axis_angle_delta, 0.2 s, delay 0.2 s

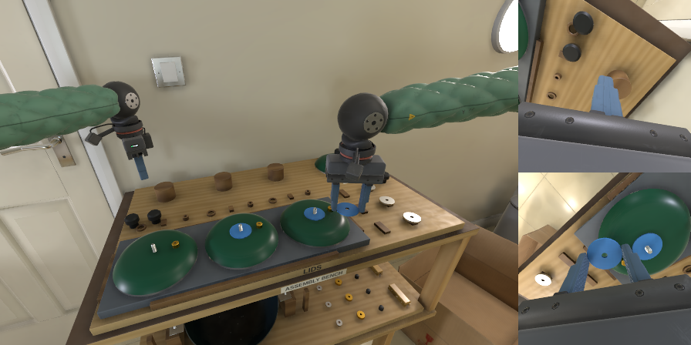R 561 -124 117, 0 -1 -100, 42 91 0, 50. L 851 349 143, 0 0 -100, 97 26 0, 0. Base. Camera 182 187 455, 85 -23 -47, -28 -96 -4

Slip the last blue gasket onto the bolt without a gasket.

right position: 1.1 10.3 0.8; rotation: 0.07 -0.08 -0.99 3.6; gripper: 4.7
left position: 0.0 0.0 0.0; rotation: 0.88 -0.42 -0.23 0.1
base: 0.0 0.0 0.0
